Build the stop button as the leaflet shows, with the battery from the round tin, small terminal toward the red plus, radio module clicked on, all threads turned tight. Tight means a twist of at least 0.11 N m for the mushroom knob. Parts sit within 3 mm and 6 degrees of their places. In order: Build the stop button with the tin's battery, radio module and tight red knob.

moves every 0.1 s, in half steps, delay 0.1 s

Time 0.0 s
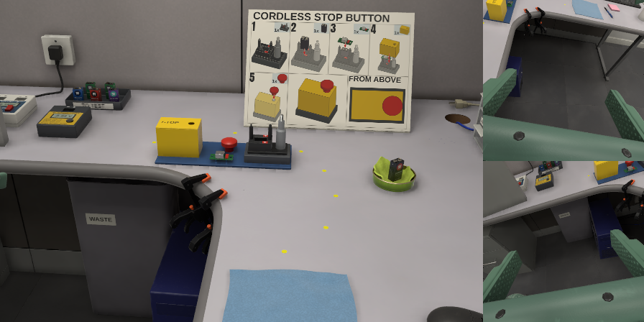C529 R407593410501545589599508494110e345566322 L327585494584548475474496404110e210574510

hold
B501498502
B504493507
B508486513
B512479519
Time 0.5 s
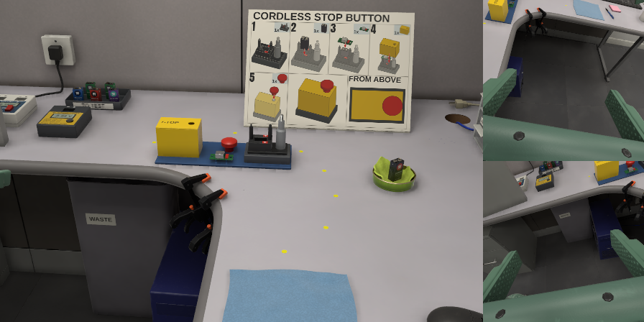C529 R408592411501545589600508495110e348566322 L327585494584548476475496403110e210574509

B516473526
B520467532
B524461538
B527456543
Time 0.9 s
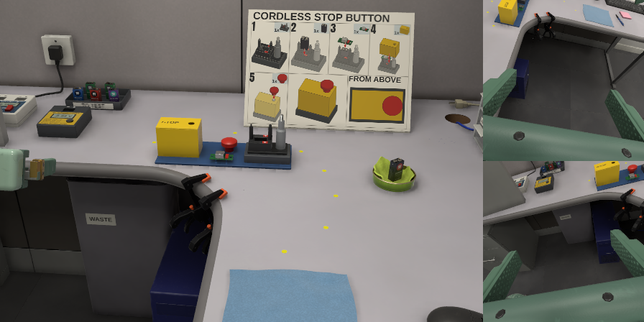C529 R423592419493545589600508504110e367566325 L335585495586548484483496401110e216574501

B530452547
B533448550
B535444553
L502500501 B536442556
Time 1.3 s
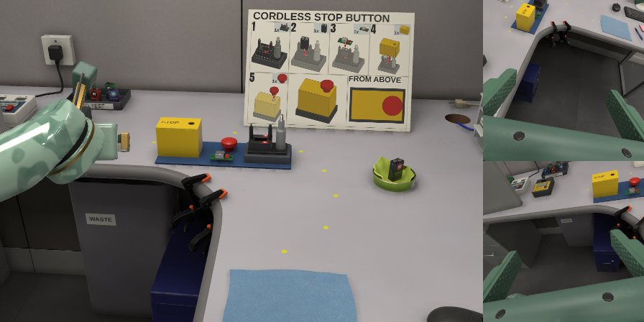C529 R445593436480545587598508518110e402566334 L347585498588548496498496400110e228574488

B537441558
B538440559
B539440559
B538441558
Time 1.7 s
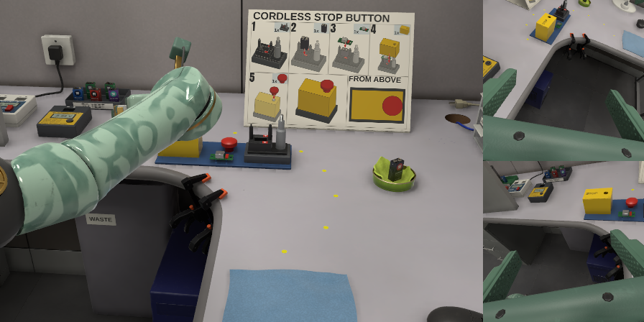C529 R468593460465545582593508535110e443566352 L360585504587548512515496401110e245574473

B536442556
B535445553
B533448550
R497498501 B530451547
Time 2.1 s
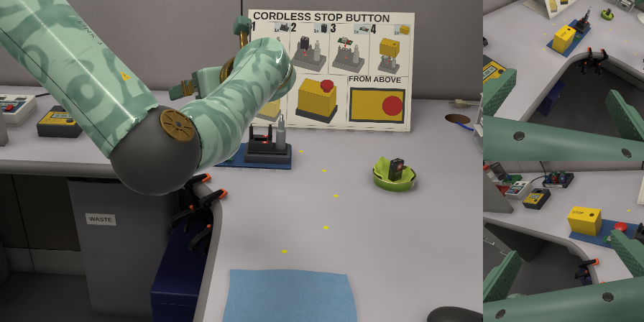C529 R484593483453545576587508549110e479566376 L371585511584548524530496405110e264574462

B527456543
B524461537
B520467531
B516473526
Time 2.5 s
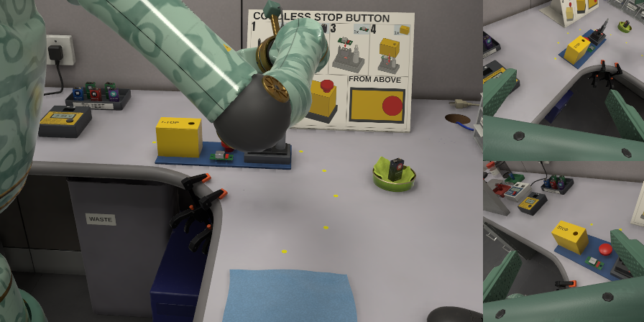C529 R496593508443545568579508560110e504566399 L380585519580548536543496410110e279574456

B512479520
B508486513
B504494506
hold
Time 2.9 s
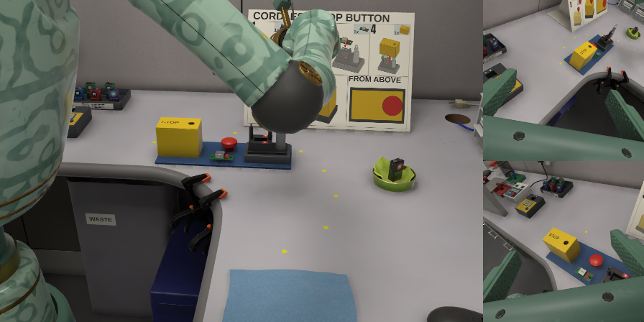C529 R500593517439545565576508565110e515566410 L383585523578548540548496412110e287574454

hold
hold
hold
hold
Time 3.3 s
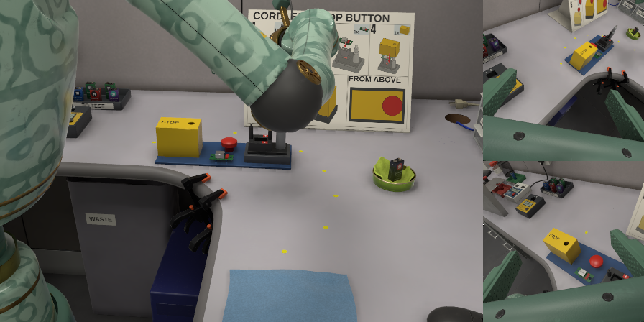C529 R499593517439545565576508565110e515566411 L383585523578548540548496412110e287574454

hold
R498498499500500500460
R500500500500500500460
R500500500500500500473
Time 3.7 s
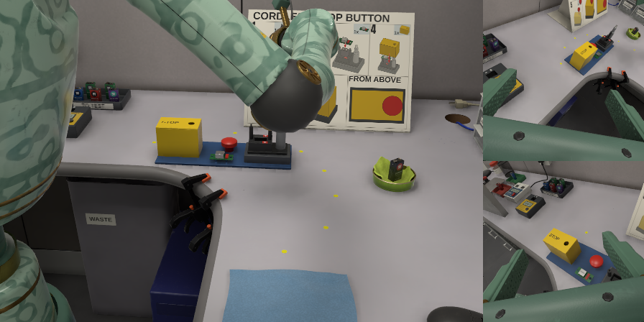C529 R499593517439545565576508564076e515566411 L383585523578548540548496412110e287574454

hold
hold
hold
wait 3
R503502499502498496500
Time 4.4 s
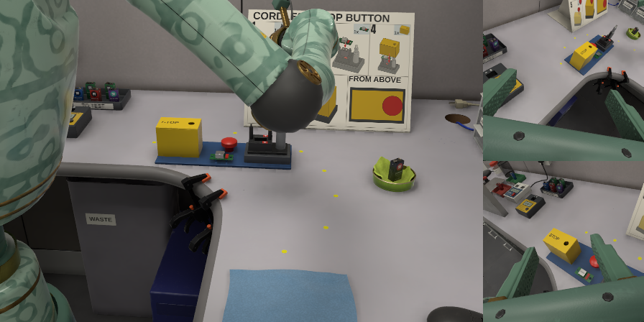C529 R499593517439545565576508564065e515566411 L383585523578548540548496412110e287574454

R504508500503496493500
R505514502507494485500
R507520503508490477500e505496504
R512526503511486470500e508492506
